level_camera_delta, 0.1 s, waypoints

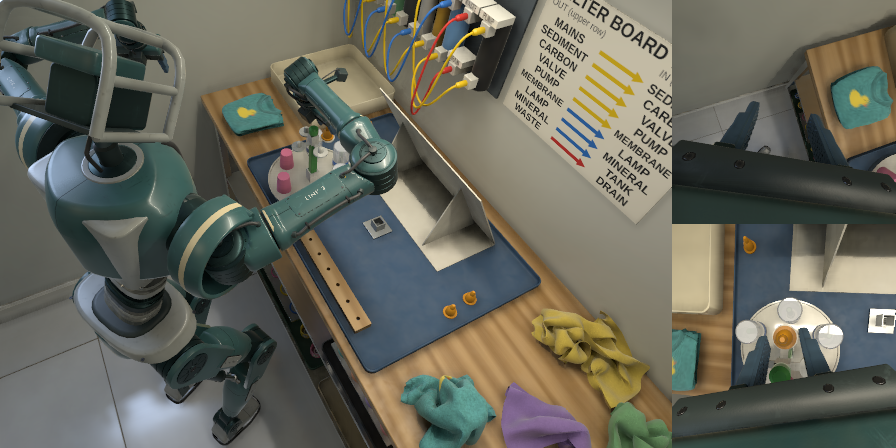R 25 817 931, 31 91 29, 69 0 -73, 36. L -449 786 1096, 1 91 42, 100 0 -2, 59. Base. Camera 1877, 5 80 60, 100 -6 0

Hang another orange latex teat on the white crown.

R501469474500500500506 L501500500500500500501 B500500500
